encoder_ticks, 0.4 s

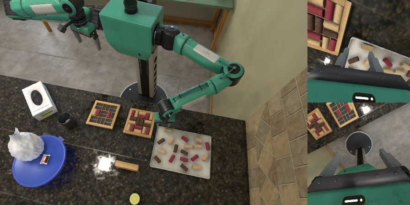R joints 122 34 -75 119 -50 103 -80, 355 -98 435, 0 0 -100, -10 -99 0, 110. L joints 95 70 -106 117 86 -78 -113, 494 369 89, 2 -1 -100, -34 94 -1, 53. Torso joints 713. Base. Camera 886 453 1049, -47 -17 -87, -36 93 0
3438,2434,1196,3400,1483,3223,1133,110,3134,2848,842,3379,3027,1156,759,53,713,0,0,2048

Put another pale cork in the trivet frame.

3437,2434,1195,3400,1482,3224,1132,110,3092,2884,828,3350,2991,1197,627,53,713,0,0,2048
